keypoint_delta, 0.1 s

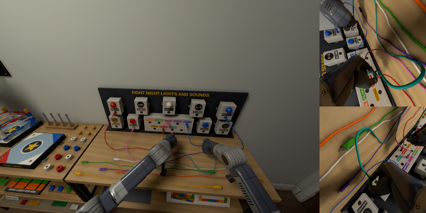R 312 561 440, 57 46 68, -81 43 39, 2, tips 13 34 125, 16 57 126, 7 45 64, -10 42 57, -22 41 52. L 35 555 473, -33 55 76, -94 -12 -32, 1, tips 14 -36 125, 16 -58 126, 7 -45 64, -10 -42 57, -22 -41 52. Base. Camera 626, 0 54 84, 100 0 0

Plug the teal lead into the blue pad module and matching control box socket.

R498509524480501516487499508t501509498i501492497m500500500r500500500l501499500 L519501512533502513526502505t503483494i503516494m500500500r499499499l500500500 B500500500
